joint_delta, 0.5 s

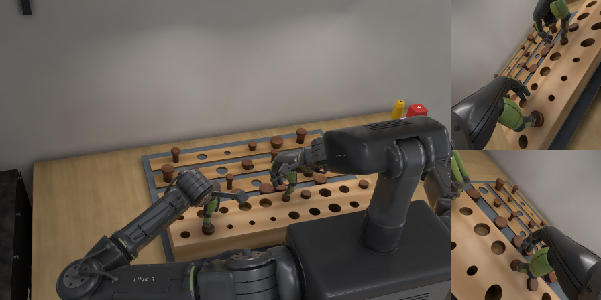R joints 77 28 -76 117 -134 87 -113, 461 -20 108, 5 1 -100, 96 29 5, 28, tips 15 25 125, 24 67 126, 6 68 126, -10 40 66, -21 40 59. L joints 53 65 -48 134 61 -73 37, 405 197 107, 4 -1 -100, -90 44 -4, 42, tips 15 -19 124, 24 -75 125, 6 -75 125, -10 -40 66, -22 -39 59. Torso joints 402. Base. Camera -486 434 1035, 75 -23 -61, -27 -96 3

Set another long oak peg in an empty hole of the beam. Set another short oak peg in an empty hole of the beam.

R521483507396515457442519t500491499i500509500m500509500r500500500l499500499 L543453507410510471477514t499508501i500494500m500494500r500500500l500500500 B500500500
